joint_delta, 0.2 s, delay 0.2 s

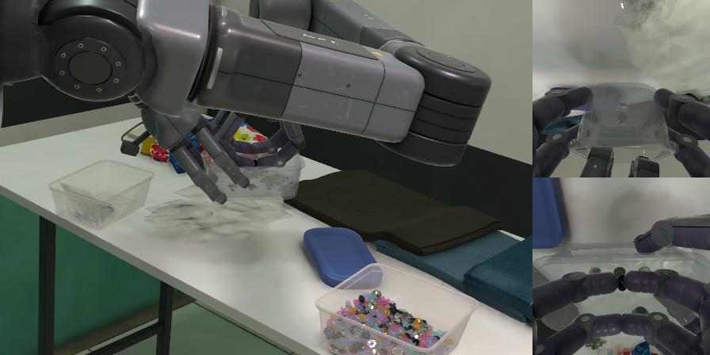R joints 26 78 -25 97 -102 80 94, 596 -441 137, 21 3 -98, -14 99 0, 4, tips 22 -11 154, 22 12 157, -22 7 155, -22 -7 155. L joints 82 -3 -102 79 82 -35 -86, 584 -399 114, 10 -67 -73, 99 14 0, 60, tips 22 42 175, 22 -38 175, -22 -44 175, -22 47 175. Torso joints 541. Camera -743 -306 626, 93 -11 -36, -8 -99 10

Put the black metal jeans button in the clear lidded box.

R491498496497495486499496t500502500i500493496m500495498r500505498 L500501500501499501501485t499476494i504538487m504542487r504455486
